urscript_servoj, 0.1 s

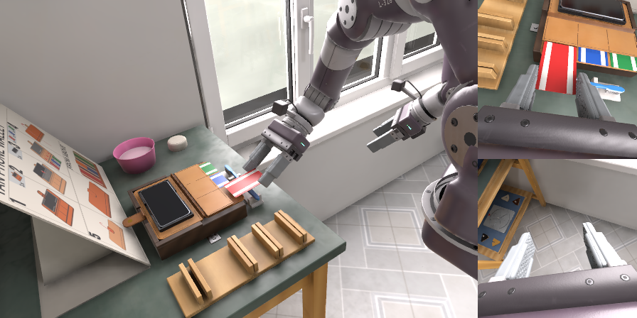R joints 9 46 38 106 148 52 -8, 461 -159 -10, 62 33 -71, 48 -88 1, 69. L joints -20 39 58 50 124 -71 147, 469 227 60, 1 82 -57, 100 -2 -1, 53. Torso joints 704. Base. Camera -34 528 499, 74 -38 -56, -53 -84 -12
servoj([0.1625, 0.7949, 0.6564, 1.8561, 2.5767, 0.9162, -0.1445]) # right
rq_move(68) # right
servoj([-0.3436, 0.6809, 1.0193, 0.8646, 2.1670, -1.2319, 2.5574]) # left
rq_move(111) # left
set_torso([0.704])
set_base([0.000, 0.000, 0.0000])

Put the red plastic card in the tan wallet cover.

rq_move(66) # right
servoj([-0.3430, 0.7096, 1.0170, 0.8493, 2.1635, -1.2262, 2.5663]) # left
rq_move(121) # left
set_base([0.000, 0.000, -0.0001])
